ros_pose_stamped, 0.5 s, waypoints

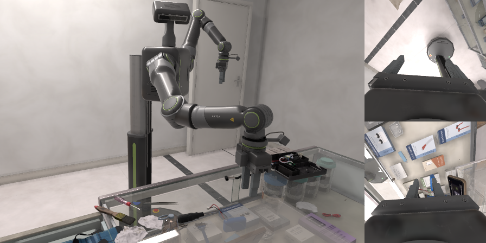R 516 -648 109, 0 -1 -100, 52 -86 1, 34. L 311 318 309, 0 0 -100, 0 -100 0, 110. Camera 490 -1335 478, -24 93 -26, 96 26 4
right_pose: {position: {x: 0.5164, y: -0.6483, z: 0.1092}, orientation: {x: 0.963, y: 0.268, z: 0.001, w: 0.004}}
right_gripper: {position: 0.0340}
left_pose: {position: {x: 0.3107, y: 0.3182, z: 0.3089}, orientation: {x: -1.000, y: 0.000, z: 0.001, w: 0.001}}
left_gripper: {position: 0.1100}

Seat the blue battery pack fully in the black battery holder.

right_pose: {position: {x: 0.4948, y: -0.6910, z: 0.0737}, orientation: {x: 0.963, y: 0.268, z: -0.002, w: -0.001}}
left_pose: {position: {x: 0.3110, y: 0.3183, z: 0.3088}, orientation: {x: -1.000, y: 0.000, z: 0.001, w: 0.000}}
